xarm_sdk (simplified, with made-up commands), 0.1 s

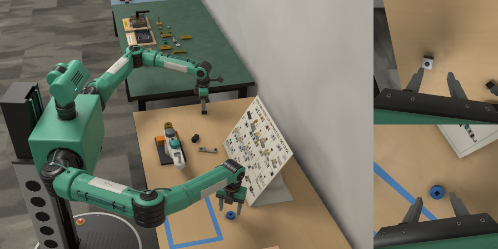R 705 -179 42, 0 0 -100, 96 -27 0, 60. L 582 510 73, 0 0 -100, 8 -100 0, 52. Base. Camera 607 -1343 1325, -5 80 -60, 100 5 -1
right.set_servo_cartesian([705.5, -178.9, 42.1, 179.8, -0.3, 74.3])
right.set_gripper_position(467)
left.set_servo_cartesian([581.6, 510.1, 72.9, -179.9, -0.3, 4.6])
left.set_gripper_position(406)
base.move(0.0, 0.0, 0.0)

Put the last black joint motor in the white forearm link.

right.set_servo_cartesian([705.4, -179.2, 42.1, 179.9, -0.4, 74.3])
left.set_servo_cartesian([587.8, 530.7, 64.4, -179.9, -0.2, 4.1])
base.move(0.1, 0.1, 0.0)
